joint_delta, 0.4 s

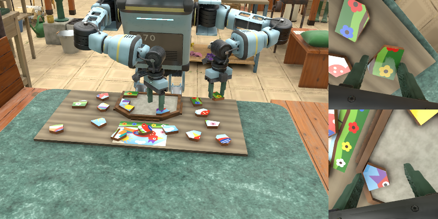R joints 114 6 -98 87 86 -81 131, 472 41 68, 0 1 -100, -75 -66 0, 71. L joints 105 72 -91 136 77 -83 -85, 353 301 70, 0 0 -100, -52 85 0, 51. Torso joints 392. Base. Camera 1633 176 716, -86 -7 -50, -10 100 2

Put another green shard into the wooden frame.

R512654485643491508566500 L506311498507497460916490 B500500500
